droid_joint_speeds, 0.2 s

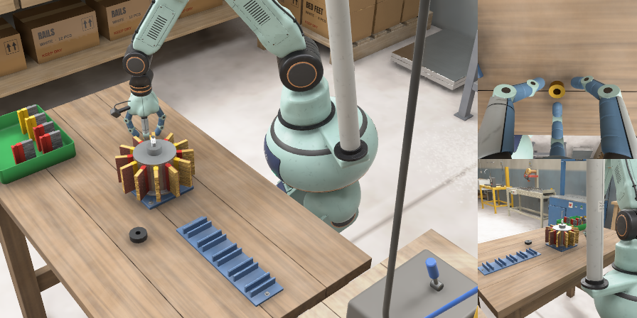R joints 13 21 118 5 32 80, 388 -93 22, -1 1 -100, -11 -99 0, 49, tips 0 -32 147, 29 17 147, -29 16 147. Torso joints 203. Base. Camera 528 1509 1120, -20 -78 -60, -97 25 0

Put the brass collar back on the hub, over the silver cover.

[-0.01, 0.04, 0.00, 0.00, -0.04, 0.00, 0.80, 0.000, 0.050, 0.000, -0.038, -0.022, 0.000, 0.035, -0.020, 0.000, 0.000, 0.000, 0.000, 0.00]
